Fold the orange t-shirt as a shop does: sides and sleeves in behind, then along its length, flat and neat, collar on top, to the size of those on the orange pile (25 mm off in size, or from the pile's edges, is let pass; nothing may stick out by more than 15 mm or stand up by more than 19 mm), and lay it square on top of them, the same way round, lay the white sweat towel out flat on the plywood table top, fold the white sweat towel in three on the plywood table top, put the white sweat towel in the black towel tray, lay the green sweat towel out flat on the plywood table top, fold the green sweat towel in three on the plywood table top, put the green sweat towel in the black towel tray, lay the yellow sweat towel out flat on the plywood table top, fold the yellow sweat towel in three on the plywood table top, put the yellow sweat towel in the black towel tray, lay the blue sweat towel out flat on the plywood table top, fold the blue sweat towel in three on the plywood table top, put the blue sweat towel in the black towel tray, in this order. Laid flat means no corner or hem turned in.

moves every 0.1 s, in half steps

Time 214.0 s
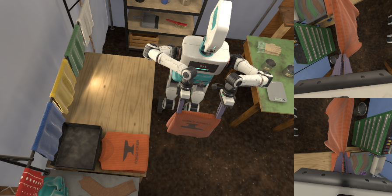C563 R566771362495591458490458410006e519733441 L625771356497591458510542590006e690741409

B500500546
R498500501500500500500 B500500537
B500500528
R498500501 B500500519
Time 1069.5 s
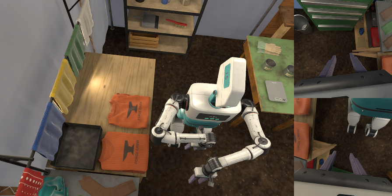C563 R594841320481598501598519500056e532777328 L596840266481595474402481501057e679771315

B566500501
B562500501
B558500501
B552500501
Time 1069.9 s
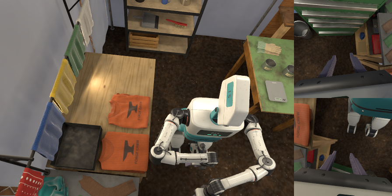C563 R593841294481598501598519500056e531777300 L595840240482595474402481500057e678771287

B545501501
B537501501
B529500501
B521499500
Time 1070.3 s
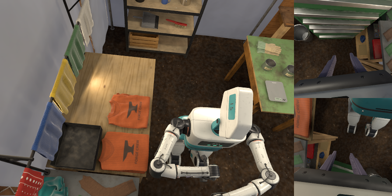C563 R593841278481598501598519500056e530777282 L595840224482595474402481500057e677772270

B512500500
B504500499
B501500495
B502500489
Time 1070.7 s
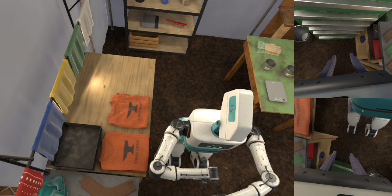C563 R592840277481598501598519499056e530777280 L593840223481595474402481501057e677772267

B505500482
B507500476
B509500469
R498500501 L498500501 B510500463
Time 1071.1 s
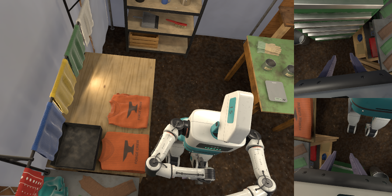C563 R585841276481598502598519491056e524777284 L583840223479595476402481509057e670771261

B511499457
B513499451
L498500501 B514499446
B515500441
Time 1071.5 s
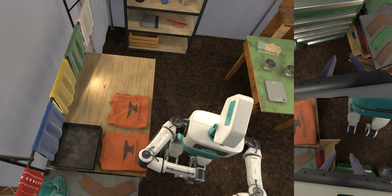C563 R573841278482598505595519477056e514777294 L562840225476595479405481524057e655771250

B516499436
B518499432
L498502501 B519499429
B519499425
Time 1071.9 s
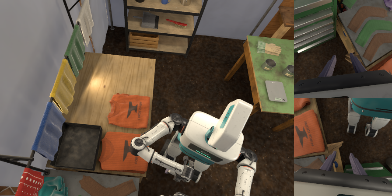C563 R556841283483598509588519457056e503777310 L535840233472595485412481543057e632772239

B520498422
R499500503 B521498420
B521498418
B521499416
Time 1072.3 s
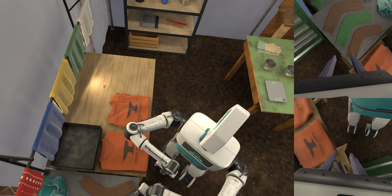C563 R539841293486598513575519437056e494777333 L506840250469595492425481563057e602772232

B521499416
B522498416
B522498416
B522498416
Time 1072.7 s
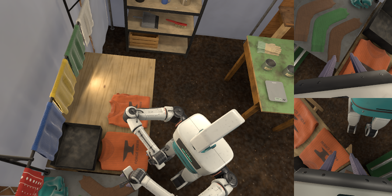C563 R524841307490598516557519420056e491777357 L482840275468595500444481580057e570772232

B521498417
B520498419
B520499422
B520499425
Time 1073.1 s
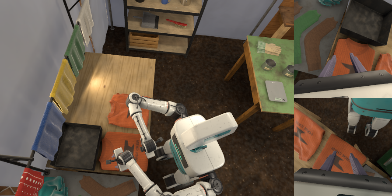C563 R514841324494598518536519408056e494777381 L465840303469595508465481592057e540772241

B519499428
B517499431
B516499435
B515499440
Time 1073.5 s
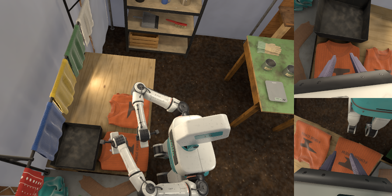C563 R509841340497598519516519403056e501777400 L457840329472595514484481597057e516772254

B514499445
B513499451
B512500456
R499500498 L499498498 B510500462
